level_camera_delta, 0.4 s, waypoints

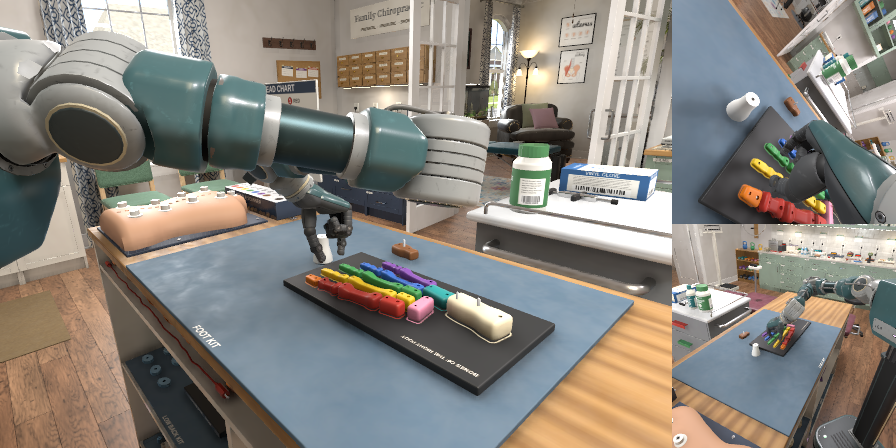R -20 285 735, 15 97 -17, 74 0 67, 19, tips 16 24 124, 16 71 126, 6 44 69, -10 42 60, -21 40 56. Base. Camera 362, -1 30 95, 100 4 0

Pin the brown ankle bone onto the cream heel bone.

R620498602515516511501t500500500i499500499m500501504r500500504l500500503
